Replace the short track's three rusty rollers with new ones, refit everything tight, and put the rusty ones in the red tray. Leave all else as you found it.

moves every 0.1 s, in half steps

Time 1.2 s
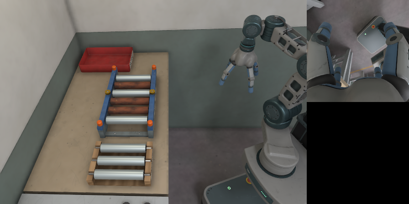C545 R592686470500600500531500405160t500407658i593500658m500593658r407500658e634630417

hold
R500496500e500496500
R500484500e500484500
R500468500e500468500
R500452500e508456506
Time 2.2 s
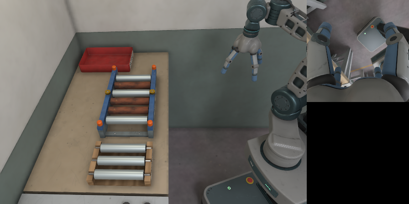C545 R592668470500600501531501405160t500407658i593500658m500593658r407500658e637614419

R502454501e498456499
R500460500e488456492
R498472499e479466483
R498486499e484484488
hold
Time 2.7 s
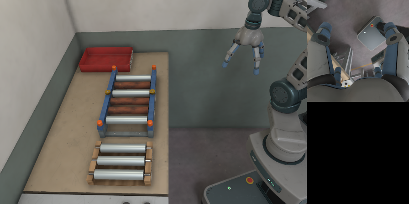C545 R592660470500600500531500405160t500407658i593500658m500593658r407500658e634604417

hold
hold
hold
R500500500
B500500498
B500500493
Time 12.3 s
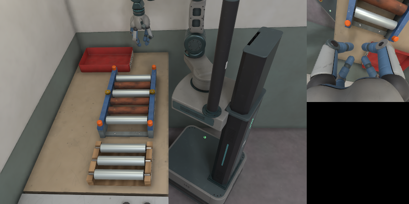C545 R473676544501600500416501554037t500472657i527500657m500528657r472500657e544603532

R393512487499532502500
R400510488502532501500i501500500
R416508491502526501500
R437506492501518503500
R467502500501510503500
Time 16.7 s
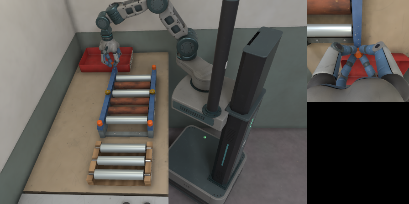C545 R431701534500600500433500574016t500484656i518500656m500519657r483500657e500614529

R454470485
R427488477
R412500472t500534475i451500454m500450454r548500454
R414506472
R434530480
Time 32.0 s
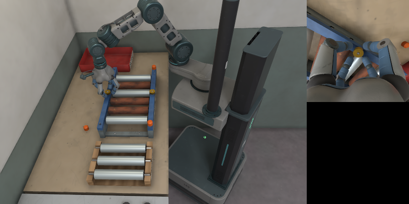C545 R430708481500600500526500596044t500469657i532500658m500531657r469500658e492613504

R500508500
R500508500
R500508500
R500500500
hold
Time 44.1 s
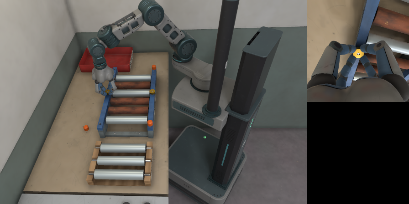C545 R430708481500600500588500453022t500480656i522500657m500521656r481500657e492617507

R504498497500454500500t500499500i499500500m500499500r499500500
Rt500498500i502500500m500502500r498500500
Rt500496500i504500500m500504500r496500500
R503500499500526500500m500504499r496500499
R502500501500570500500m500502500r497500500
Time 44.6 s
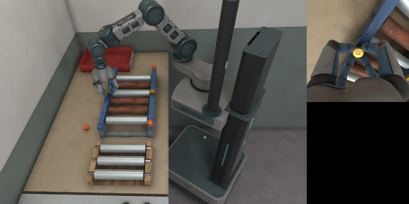C545 R430708481500600500594500466030t500476657i526500657m500525657r477500657e492617507

R499500502500602500500t500499500m500501500e499504502
R499500502500612500500
R500500500500614500500
R501500498498614499500t500499500m500501500r498500500
R501500498498612499500t500498500i501500500r497500500
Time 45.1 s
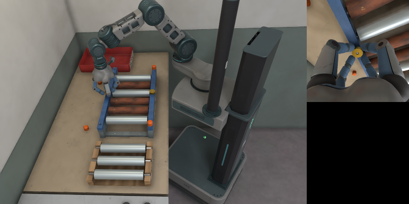C545 R430708481500600500524500403032t500474657i527500657m500526657r475500657e492617507

R501498503500612500500
R500498500501612498500
R500500500501614498500m500501500
R500502500500614500500t500499501m500501501
R500500500500614500500m500501501
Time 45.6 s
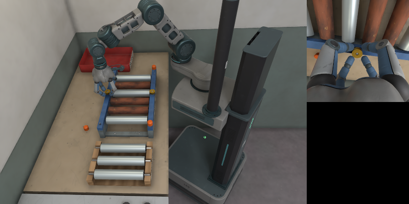C545 R430708481500600500429500430035t500472657i527500657m500527657r473500657e492616506

R500498500500612500500
R500500500500612500500r499500501e503504504
R502500501500612500500
R501500503500614500500
R498500499500614500500
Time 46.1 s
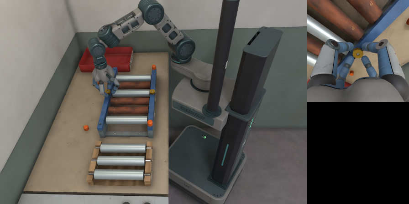C545 R430708481500600500403500525037t500472658i527500657m500528658r472500658e492615506

R498500499500612500500
R502500501500612500500
R502498501500614500500
R500500500500614500500
R500500500500612500500
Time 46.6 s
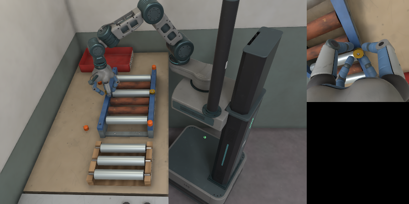C545 R430708481500600500472500596037t500472658i527500657m500528658r471500658e492614504

R500500500500612500500
R500500500500612500500
R500498500500614500500t500506500i496500500m500495500r506500500
R500500500500614500500
R500500500500588500500t500506500i496500501m500495500r506500500
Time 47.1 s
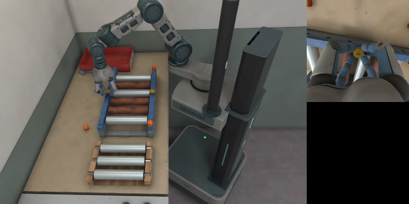C545 R430708481500600500568500573030t500476658i525500657m500525658r475500658e491612503

R500500500500544500500t500506500i495500501m500499500r506500500
Rt500503500i501500500r506500500
Rt500502499i497500499m500498499r502500499
Rt500509495i485500493m500485493r513500493
Rt500516492i474500487m500476488r522500488
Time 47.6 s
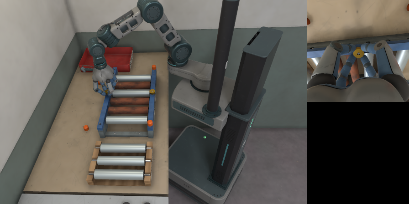C545 R430708481500600499581500559025t500479658i524500658m500523658r480500658e491612503

Rt500516491i474500486m500475487r523500487
R502498501500476500500t500516492m500477488
R502498501500432500500
R502498501500398500500i476500487e502508510
R500498500500388500500t500517491i473500485m500474486r525500485
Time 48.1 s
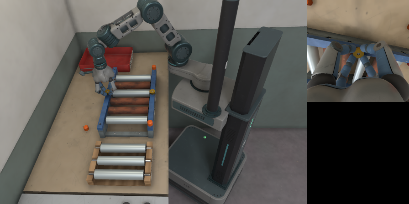C545 R430708481500600500550500587023t500480657i522500658m500522657r481500657e491613504

R500498500499386502500t500519490i470500482m500471483r528500483
R500498500499386502500t500521488i467500480m500468481r531500480
R500498500500388500500
R498498499500388500500
R498498499500386500500
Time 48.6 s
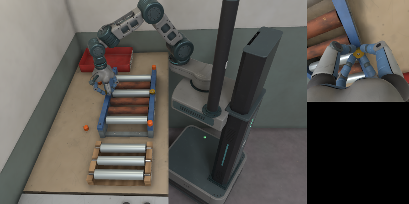C545 R430708481500600500451500587022t500481657i522500657m500522657r481500657e492614505

R498498499498386499500
R498498499498386499500
R497498496499386502500
R497498496499386502500
R497498496500386500500
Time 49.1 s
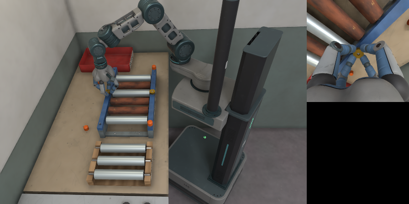C545 R430708482500600500400500503022t500481657i522500657m500522657r481500657e492615505

R498498495500386500500e500510504
R498498495500388500500
R500498496500386500500
R500498496500386500500
R501498494498386499500
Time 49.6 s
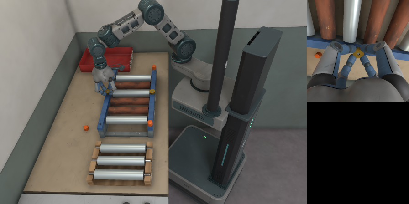C545 R430708482500600500446500416022t500481657i522500657m500521657r481500657e492616506

R501498494498386499500
R503498495500386500500
R503496495500386500500
R503498495500386500500
R503498495500386500500
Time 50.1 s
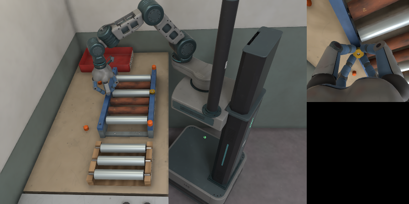C545 R429708482500600500544500410022t500480657i522500657m500521657r481500657e492617507

R504496495500386500500
R504498495500386500500
R504498497500410500500t500511495i483500491m500483492r517500491e506510505
R504498497500454500500t500501500i499500500m500501500r499500500
Rt500498500i502500500m500502500r498500500
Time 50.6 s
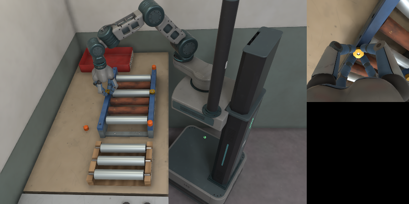C545 R430708481500600500596500471024t500479657i523500658m500522657r480500657e492619507

Rt500496500i504500500m500504500r496500500
R503498499500526500500t500494499i505500499m500505499r493500499
R503498499500568500500t500494499m500504500r494500500
R500500500500600500500t500496500i502500500
R500502500500612500500t500499500
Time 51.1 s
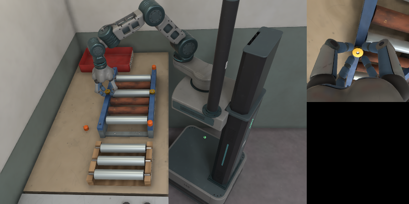C545 R430708481500600500576500435037t500472657i528500657m500528657r473500657e493618507

R499500502500614500500
R502500501500614500500t500501500
R500500500500614500500
R500500500500614500500
R500500500500612500500
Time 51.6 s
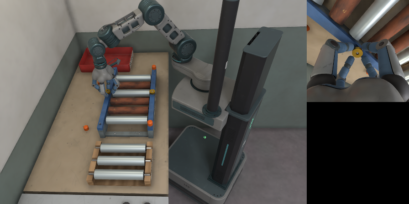C545 R430708481500600500483500402036t500472657i528500658m500528657r472500657e492616506

R500500500500612500500
R500498500500612500500
R500498500498614499500
R500500500500614500500
R500500500500612500500
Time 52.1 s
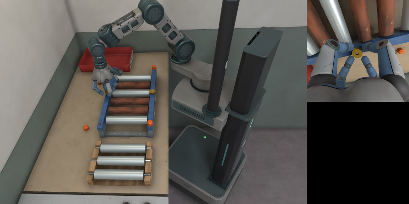C545 R430708481500600500407500464036t500472657i528500658m500528657r472500657e492615506

R500500500500612500500e499504502
R499500502500614500500
R501500503500614500500
R501500498500612500500
R501500498500612500500
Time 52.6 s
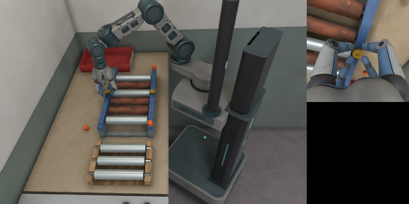C545 R430708481500600500421500562036t500472657i528500658m500528657r472500657e492615505

R499498502500612500500
R499500502500614500500
R500500500500614500500
R500500500500612500500
R503500499500612500500
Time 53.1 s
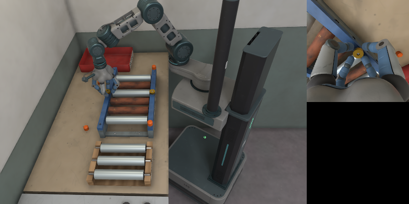C545 R430708481500600500512500599036t500472657i528500658m500528657r472500657e491613504

R502500501500614500500t500504500i495500500m500496500r505500500
R500498500500614500500
R500500500500588500500t500504500i495500500m500495500
R500500500500544500500t500504500i494500500m500495500r505500500
Rt500504500i499500499m500501500r505500500
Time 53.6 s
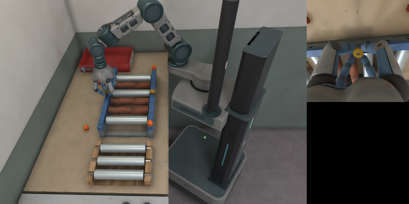C545 R430708481500600499581500559028t500477657i524500658m500524658r477500657e492612503

Rt500499500i498500499m500499500r501500500
Rt500507496i486500493m500487494r512500494
Rt500513493i475500487m500477488r521500488
Rt500514493i474500487m500477488r522500488
R500498500502476501500
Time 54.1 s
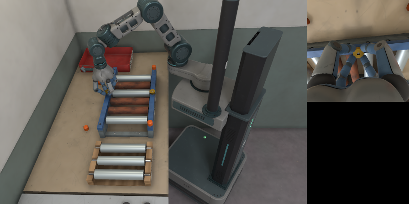C545 R430708481500600500581500559024t500479656i523500657m500522657r480500657e492612503

R500498500500432500500e501506507
R500498500500398500500
R500498500499388502500t500514493i472500485m500475487r524500486
R500498500499388502500t500517492i470500483m500473485r527500484
R498498499500386500500t500518490i467500480m500470482r529500481
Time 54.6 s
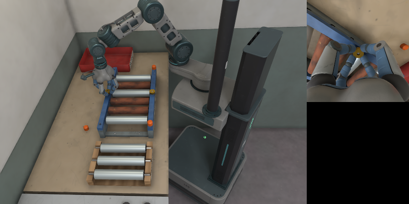C545 R430708481500600500511500599023t500479656i522500657m500522657r480500657e492613504

R498498499500386500500
R498498499498386499500
R498498499498386499500
R499498497500386500500
R499498497500388500500
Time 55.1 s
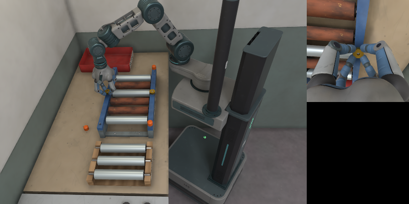C545 R430708482500600500420500560023t500480656i522500657m500522657r480500656e492614505

R499498497500388500500e501512507
R499498497500386500500
R499496497498386499500
R500498496498386499500
R500498496500386500500
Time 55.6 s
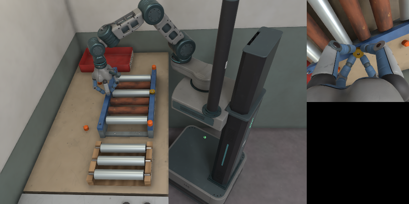C545 R430708482500600500407500463023t500480656i522500657m500521657r480500656e492616507

R500496496500386500500
R500498496500386500500
R502498496500386500500
R503496495500386500500
R503498495500386500500
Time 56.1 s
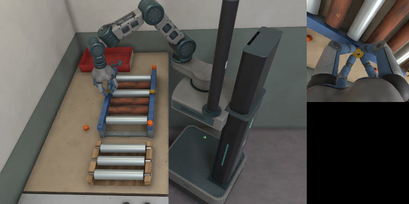C545 R430708482500600500484500401023t500479656i522500657m500521657r480500656e492617507

R502498496500386500500
R502496496500386500500
R504496497500386500500
R504498497499386502500
R504498497499386502500
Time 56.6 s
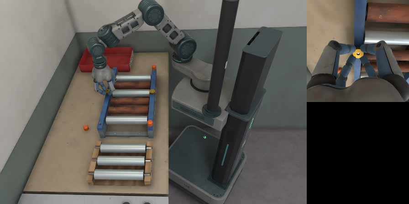C545 R430708482500600500577500436023t500479656i522500657m500521657r480500656e492617507

R504496497500410500500t500509496i483499492m501484493r516499492
R504496497500454500500t500501500i499500500m500501500r499500500
R503498499t500498500i502500500m500502500r498500500
R503498499t500497500i503500500m500504500r496500500
R503500499500526500500i502500499e501506503
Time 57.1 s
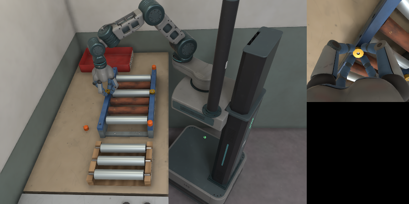C545 R430707481500600500596500472029t500476656i525500658m500524657r477500657e493617507

R500500500500570500500
R502500501500602500500
R500500500501612498500i501500500r498500500
R500500500501614498500t500499500i502500500m500501500r498500500
R502500501500614500500r498500500
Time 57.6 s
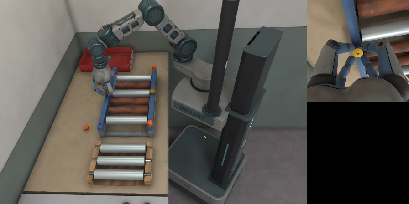C545 R430707481500600500543500410032t500475656i527500657m500526657r475500657e492617507

R502500501500612500500i501500500
R500498500500612500500t500499500m500501500
R498500499500614500500t500498501r499500501
R500500500500614500500
R500500500500612500500e500502500
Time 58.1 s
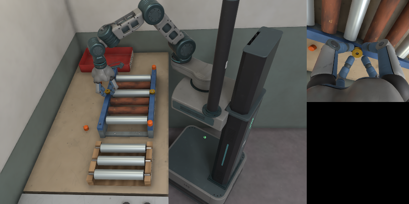C545 R430707481500600500445500417035t500473657i528500657m500527657r473500657e492616506

R499500502500612500500m500501500r499500500
R499500502500614500500
R500498500500614500500
R501500498500612500500
R500500500500612500500
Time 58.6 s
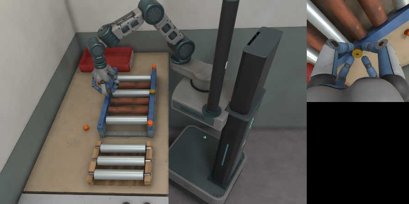C545 R430707481500600500400500504036t500473657i528500657m500528657r472500658e492615505

R502500501500614500500
R500498500500614500500
R500498500500612500500
R500500500500612500500
R500500500500614500500e501500503
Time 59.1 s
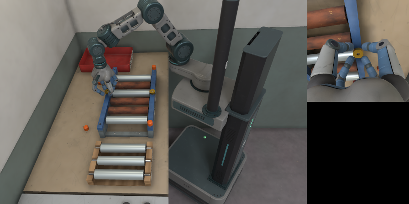C545 R430707481500600500453500588037t500473657i528500657m500528657r472500658e492614504

R500500500500612500500
R501500503500612500500
R500500500500614500500
R501500498500614500500t500505500i495500500m500495500r505500500
R500500500500612500500
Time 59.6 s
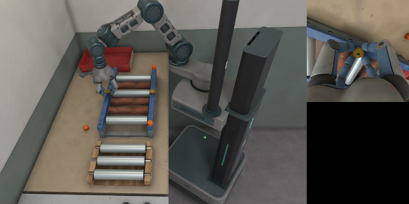C545 R430707481500600500552500586035t500474657i527500657m500527657r473500658e492613504

R500500500500588500500t500505500i495500500r505500500
R500500500502544501500t500505500i495500500m500495500r505500500
Rt500505500i500500499m500501500r505500500
R503500499500500500500t500501500i498500500m500499500r501500500
R502500501t500508496i486500494m500486494r512500494
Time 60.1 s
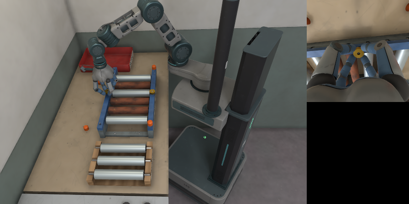C545 R430707481500600500581500559027t500479658i525500658m500525658r478500658e492612503

Rt500514492i475500488m500476488r521500488
R500500500500492500500i476500487
R500498500500456500500t500515492i474500485m500475486r522500487
R502498501500414500500t500513493i475500487m500477488r520500489
R500496500500392500500t500514493i474500486m500475487r522500488
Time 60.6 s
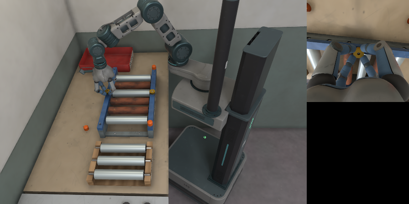C545 R430708481500600500558500581023t500480657i522500657m500523657r480500657e492612503

R500496500500386500500t500516491i471500483m501472484r525500485
R500496500497386501500t500518490i469500481m501469482r528500483e505508513
R498496499497386501500t500519489i467500480m501468480r529500482
R498496499499386502500m501468480
R498496499500386500500m501468480
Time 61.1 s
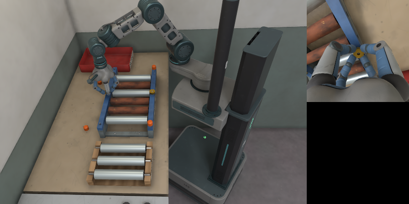C545 R430708481500600500460500592023t500481656i522500657m500522657r480500657e492614505

R496494498500386500500
R496494498498388499500
R497494496497388501500
R497494496499386502500
R498494495499386502500
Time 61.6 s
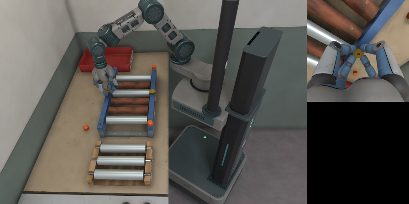C545 R430707482500600500401500513023t500481656i522500657m500522657r480500657e492615506

R498494495500386500500
R498494495500386500500
R500494496500386500500
R501494494498386499500
R501494494498386499500e502508505
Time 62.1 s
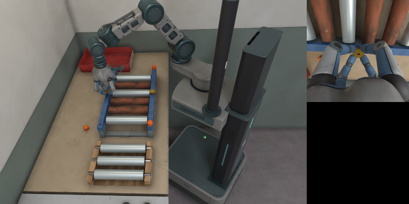C545 R430707482500600500437500422022t500480656i522500657m500522657r480500657e492616506

R503494495500386500500m501469481r529501482
R503494495499384502500
R503494495500384500500i468501480m501469481r529501482
R503494495500386500500i468501480m501469481r529501482
R504496497500388500500i468501480m501469481r529501482
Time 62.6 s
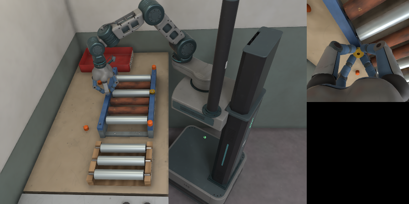C545 R430707482500600500535500406022t500481656i522500657m500522657r480500657e492617507

R504500497500386500500i468501480m501469481r529501482
R504500497500386500500i468501480m501469481r529501482
R504500497500394500500i468501480m502469481r529501482
R503500499500432500500i468501480m502469481r529501482
R503498499i468501480m502469481r529501482
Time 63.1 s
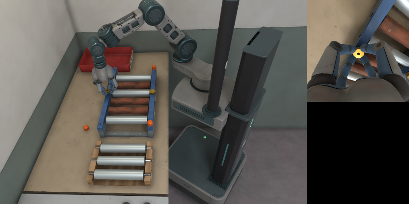C545 R430707481500600500595500470022t500481656i522500657m500522657r480500657e493617507

Ri468501480m502468481r529501482
Ri468501480m502468481r529501482
Rt500518490i468501480m502468480r529501482
R503494499i468501480m502468480r529501482
R503482499i468501480m502468481r529501482
R500468500500504500500i468501480m502469481r529501482
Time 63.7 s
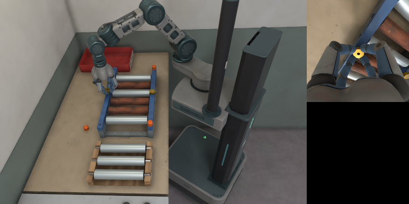C545 R430704481500600500596500471022t500481656i522500657m500522657r480500657e493617507

R496454498500512500500i468501480m502468480r529501482
R485458495500536500500t500516492i471501483m502471483r526501485
R472474489500568500500t500512494i476501487m502477487r520501489
R463490485501592498500t500514493i473501485m502474485r523501487e467518482
R459498483501600498500t500516491i470501482m502471482r526501484e465522481
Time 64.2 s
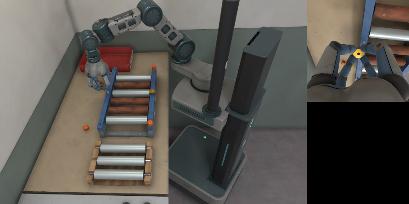C545 R424697479500600500568500426023t500480656i522500657m500522657r480500657e490617505

R461500484500600500500t500519490i467501479m502468480r529501482
R461500484500600500500i467501479m502468480r529501482
R461500484499600502500i467501479m502468480r529501482
R461500484500600500500i467501479m502468480r529501482
R461500484500598500500i467501479m502468480r529501482
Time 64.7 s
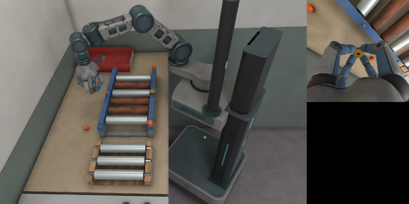C545 R413697475501600500483500401022t500481656i522500657m500522657r480500657e481621499

R461502484500598500500t501518490i467501479m503468480r529501482
R465516486500590500500i467501479m503468480r529501482
R470538488499576502500i467501479m503468480r529501482
R479562492501552503500i467501479m503468480r529501482
R493578497500524500500i467501479m503468480r529501482
